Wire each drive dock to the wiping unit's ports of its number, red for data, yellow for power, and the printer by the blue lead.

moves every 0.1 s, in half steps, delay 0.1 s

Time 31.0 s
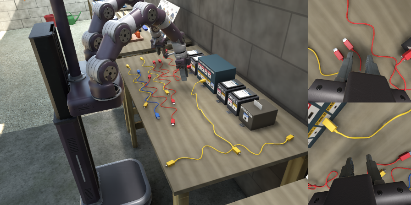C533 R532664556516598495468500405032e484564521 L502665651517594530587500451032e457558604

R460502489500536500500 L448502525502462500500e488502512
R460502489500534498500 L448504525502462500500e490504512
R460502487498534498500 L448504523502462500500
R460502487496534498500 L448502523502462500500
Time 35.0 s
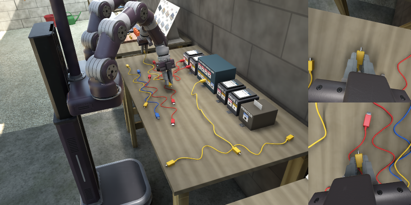C533 R511667552516595473413500450016e474564529 L472664670489593536596500528016e448562613

R524442512514470510500 L537408465498536500500
R524448514512470510500 L541420465498538500500
R524456514510468510500 L543438463500538500500
R526466514508468508500 L545460459500538500500
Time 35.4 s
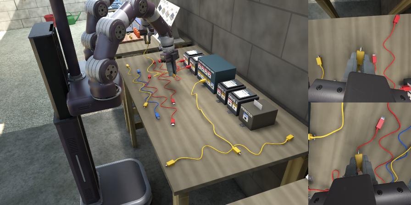C533 R517655555514598485427500432016e475556522 L480645663500593538600500501016e445548603

R526480512506468508500 L547482457498540500500
R526492514506466506500 L549498457498540500500
R526502514504464504500 L549510457500538500500
R526508514502466502500 L549520455500538500500
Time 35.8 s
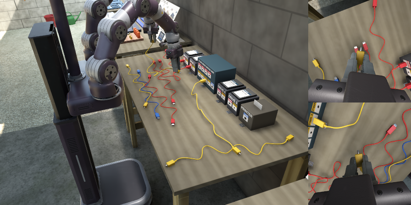C533 R523651558511599493446500416016e477555520 L491643654510593536596500472016e445545597

R526512514502466500500 L549526453500538500500
R526514514502466500500 L549528453498538498500
R526516512500466498500 L547530455498538498500
R526518512500466494500 L547534457500540498500
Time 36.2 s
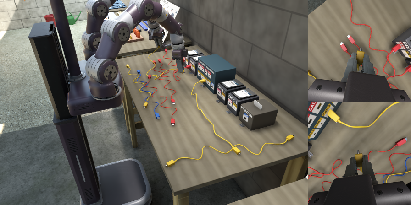C533 R529654561512599496469500405016e481559521 L501649644520593532585500447016e449547596

R526522512500466490500 L547538455500540500500
R526524512500466488500 L545538457500538500500
R524524514500468486500 L545540457500538498500
R524526514500470486500 L545542459498538498500
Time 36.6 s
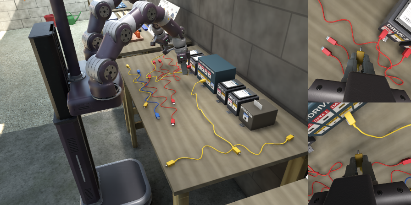C533 R535659564519598499495500400016e484564523 L512657635528593525566501425016e456551596

R530530513502470484500 L549542461498538498500
R536534515504470484500 L553542465500536498500
R542534517504472484500 L555540471500530500500
R546534517504476486500 L558536477500526500500
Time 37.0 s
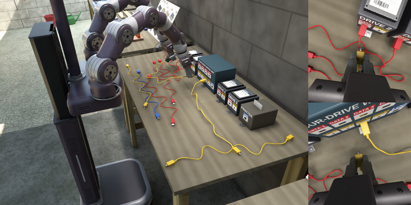C533 R542667568530595505517500401016e486569525 L523667628533593516543500410016e464558597

R540526513504482490500 L552528483500522498500
R528516509504488492500 L538518489500516498500
R512506504 L518508494500508498500
R502500498500498498500 L504500496
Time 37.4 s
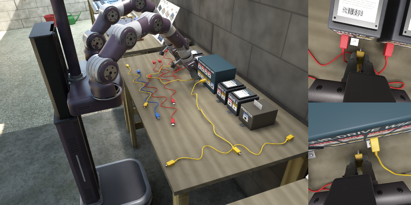C533 R550672571535593511529500404016e489576526 L532673625535593511530500405016e470567597

R498498496
L500498498500500500500
hold
R502498498
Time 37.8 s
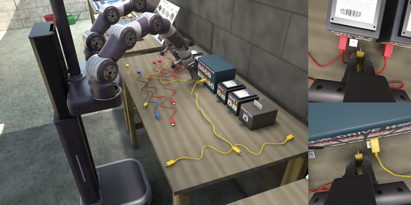C533 R550672571536593511529500404016e490577526 L533673625536593511529500404016e470567597

R510498502502498500500 L508498502
R516498506 L516498504
R520498506 L520498506
R518498504 L518498504
